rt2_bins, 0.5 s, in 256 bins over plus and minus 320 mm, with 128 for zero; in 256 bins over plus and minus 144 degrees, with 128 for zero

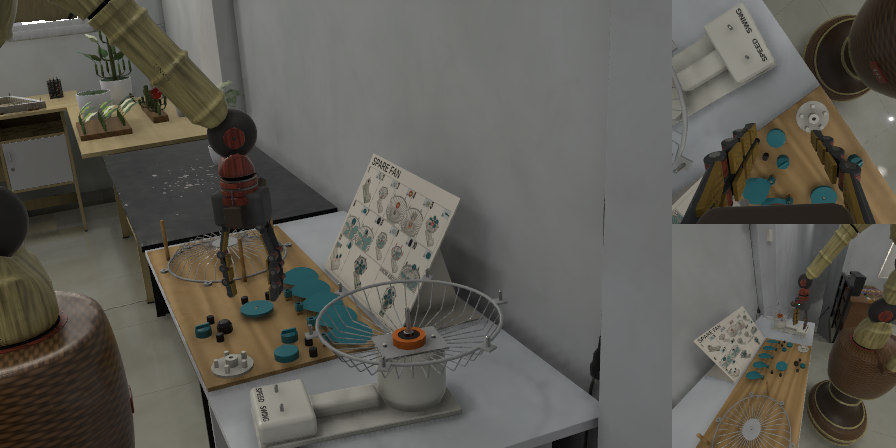R 441 -52 914, 1 -1 -100, -84 54 -1, 71. Base. Camera 207 -1337 1476, 28 90 -33, 94 -32 -8

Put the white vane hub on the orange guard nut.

0 110 145 99 128 128 142 113 128 128 128
